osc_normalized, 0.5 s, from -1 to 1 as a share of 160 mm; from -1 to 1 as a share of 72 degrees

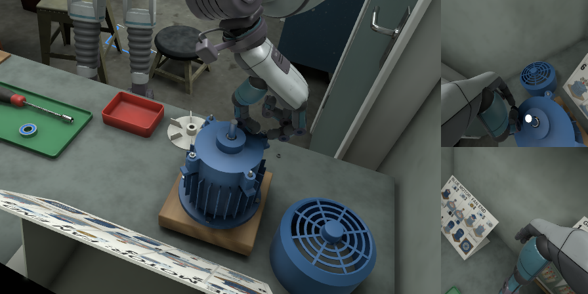R 682 -70 364, 0 0 -100, 100 0 0, 119, tips 21 -14 152, 30 130 154, 6 130 155. L 653 438 179, -1 -7 -100, -13 -99 7, 2, tips 24 -42 133, 27 -75 136, 9 -55 81. Base. Camera 1102 328 621, -68 6 -73, -4 99 12

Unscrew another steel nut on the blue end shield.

[0.000, 0.000, 0.000, 0.000, 0.000, 0.000, -1.00, 0.000, 0.000, 0.000, 0.000, 0.000, 0.000, 0.000, 0.000, 0.000, 0.002, 0.017, 0.027, 0.037, -0.025, -0.635, 0.95, 0.000, 0.000, 0.000, 0.000, -0.001, -0.006, 0.000, 0.000, 0.043, 0.000, 0.000, 0.000]
